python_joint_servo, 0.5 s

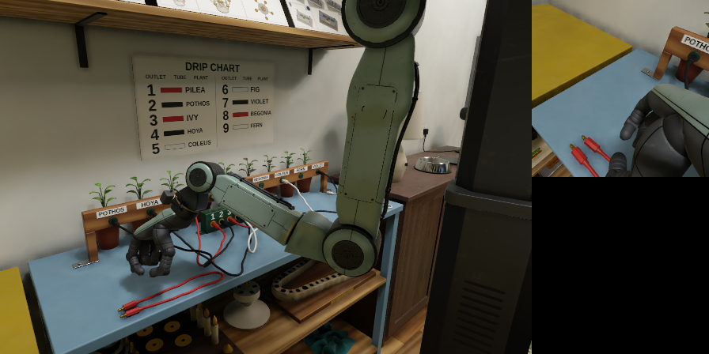R joints -12 -3 115 17 -81 17, 488 196 833, -21 38 -90, 98 13 -17, 10, tips 23 35 128, 23 77 130, 8 53 89, -13 48 80. Torso joints 655. Base. Camera -109 573 1263, 56 -78 -28, -81 -59 1
arm.servo_j([-0.216, -0.057, 2.008, 0.294, -1.418, 0.294])
arm.gripper.move(0.010)
arm.move_thumb(0.023, 0.035, 0.128)
arm.move_index(0.023, 0.077, 0.130)
arm.move_middle(0.008, 0.053, 0.089)
arm.move_ring(-0.013, 0.048, 0.080)
torso.move(0.655)
base.move(0.000, 0.000, 0.000)

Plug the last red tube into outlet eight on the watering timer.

arm.servo_j([-0.286, -0.092, 1.953, 0.244, -1.275, 0.343])
arm.move_middle(0.008, 0.052, 0.089)
